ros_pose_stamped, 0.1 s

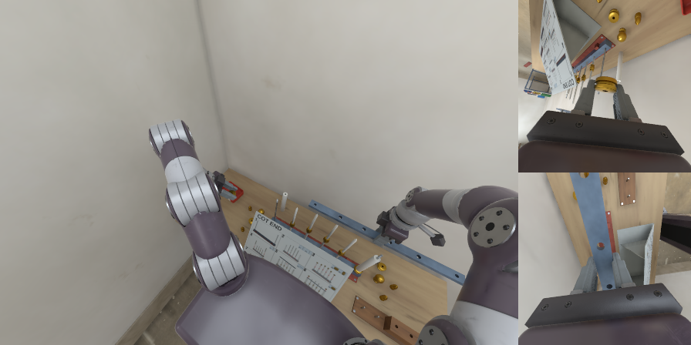R 433 -175 361, -1 0 -100, -100 1 1, 30. L 332 395 295, 37 -61 -71, 85 52 0, 35. Base. Camera 8 44 974, 55 36 -76, 55 -84 0
right_pose: {position: {x: 0.4333, y: -0.1750, z: 0.3610}, orientation: {x: 0.704, y: -0.710, z: -0.003, w: 0.004}}
right_gripper: {position: 0.0297}
left_pose: {position: {x: 0.3319, y: 0.3952, z: 0.2955}, orientation: {x: 0.452, y: 0.806, z: -0.189, w: 0.334}}
left_gripper: {position: 0.0352}
base: {forward: 0.0000, left: 0.0000, turn_left: 0.000}

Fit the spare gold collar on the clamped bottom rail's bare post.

right_pose: {position: {x: 0.4331, y: -0.1748, z: 0.3629}, orientation: {x: 0.704, y: -0.710, z: -0.004, w: 0.003}}
right_gripper: {position: 0.0000}
left_pose: {position: {x: 0.3587, y: 0.3495, z: 0.3093}, orientation: {x: 0.502, y: 0.773, z: -0.213, w: 0.324}}
left_gripper: {position: 0.0251}
base: {forward: -0.0002, left: -0.0001, turn_left: 0.000}
